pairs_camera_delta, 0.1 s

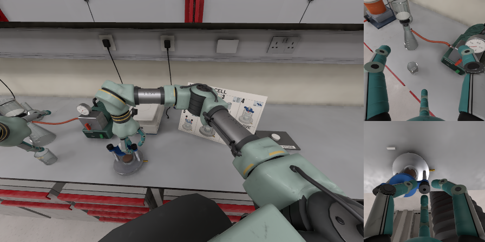R -209 105 522, -1 77 64, 82 37 -44, 35, tips 0 -26 146, 22 13 147, -22 13 146. L -567 33 446, -50 2 87, 51 -80 31, 142, tips 0 82 147, 71 -41 147, -71 -41 147. Base. Head -24 40. Camera 555, 0 -76 -64

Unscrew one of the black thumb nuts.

R: position x=+0 y=+3 z=+2 rotation rx=-0.1 ry=+30.6 rz=+25.7 grip=-9 thumb thumb_x=+0 thumb_y=+4 thumb_z=+0 index index_x=-5 index_y=-3 index_z=+0 middle middle_x=+4 middle_y=-2 middle_z=+0 | L: position x=+0 y=+0 z=+0 | base forward=+0 left=+0 turn_left=+0.0
